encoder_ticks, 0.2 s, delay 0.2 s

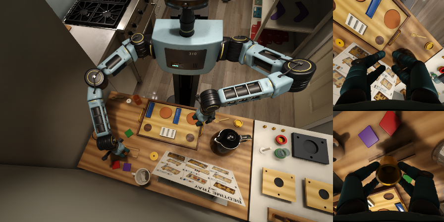R joints 90 45 -114 68 -81 67 -38, 560 -332 108, 0 0 -100, -50 -86 0, 36, tips 19 -25 131, 19 27 131, -19 26 131, -19 -25 131. L joints 117 42 -108 122 -73 80 -165, 381 117 281, 0 0 -100, -50 87 0, 13, tips 19 15 131, 19 -14 131, -19 -14 131, -19 14 131. Torso joints 766. Base. Camera 660 38 1035, -38 -14 -92, -14 99 -9
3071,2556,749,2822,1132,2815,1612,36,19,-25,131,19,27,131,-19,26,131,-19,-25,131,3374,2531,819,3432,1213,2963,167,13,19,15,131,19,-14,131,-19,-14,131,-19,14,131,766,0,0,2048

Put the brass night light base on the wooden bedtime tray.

3061,2542,752,2793,1140,2817,1597,21,19,-10,126,19,3,123,-19,2,123,-19,-2,123,3368,2521,817,3415,1214,2962,159,13,19,14,131,19,-15,131,-19,-14,131,-19,14,131,766,-89,27,2125
